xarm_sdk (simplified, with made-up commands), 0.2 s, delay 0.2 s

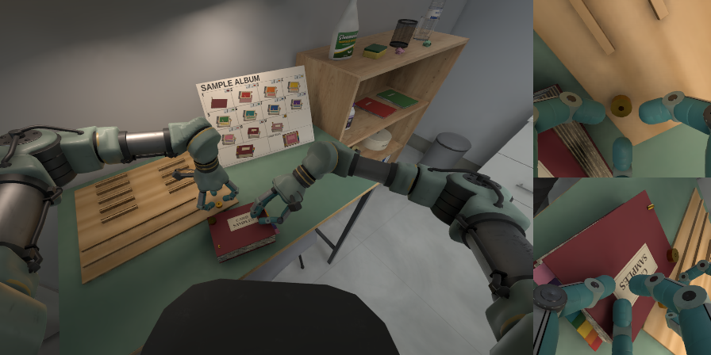R 427 44 65, -33 70 -64, 64 66 39, 16, tips 0 -16 146, 14 8 147, -14 8 147. L 493 179 36, 0 0 -100, 82 57 0, 33, tips 0 24 132, 21 -12 132, -21 -12 133. Base. Camera 106 5 560, 68 4 -73, 5 -100 0
right.set_servo_cartesian([427.3, 43.5, 64.5, 148.7, -41.9, 158.0])
right.set_gripper_position(93)
right.move_thumb(0.0, -15.7, 146.2)
right.move_index(13.8, 7.9, 146.8)
right.move_middle(-13.6, 8.1, 146.8)
left.set_servo_cartesian([493.0, 178.9, 35.6, 179.8, 0.1, 124.6])
left.set_gripper_position(196)
left.move_thumb(0.0, 24.3, 132.3)
left.move_index(21.1, -12.2, 132.4)
left.move_middle(-21.4, -12.0, 132.6)
base.move(0.0, 0.0, 0.0)

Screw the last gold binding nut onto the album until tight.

right.set_servo_cartesian([426.9, 42.7, 58.6, 149.0, -41.7, 157.7])
right.set_gripper_position(140)
right.move_thumb(0.0, -27.3, 150.2)
right.move_index(14.0, 8.1, 146.9)
right.move_middle(-13.7, 8.0, 147.1)
left.set_servo_cartesian([492.8, 178.3, 16.4, 179.8, 0.1, 124.5])
left.move_thumb(0.0, 23.8, 132.2)
left.move_index(20.5, -11.9, 132.3)
left.move_middle(-21.4, -12.1, 132.5)
